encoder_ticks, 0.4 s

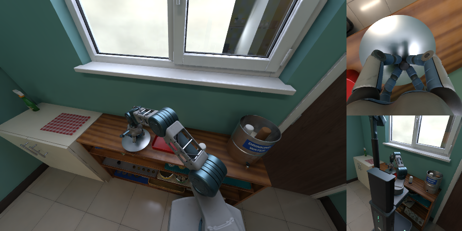R joints -22 -33 52 70 -1 44 42, 529 519 58, 13 21 -97, 96 22 17, 22, tips 0 -22 154, 20 0 155, 0 20 155, -20 0 154. Torso joints 590. Base. Camera 23 173 769, 73 8 -67, 11 -99 0
1803,1668,2644,2840,2035,2549,2527,22,0,-22,154,20,0,155,0,20,155,-20,0,154,590,0,0,2048

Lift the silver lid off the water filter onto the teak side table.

1801,1670,2673,2840,2035,2516,2526,7,0,-9,148,-3,-4,142,-1,1,145,1,-4,142,590,0,0,2048
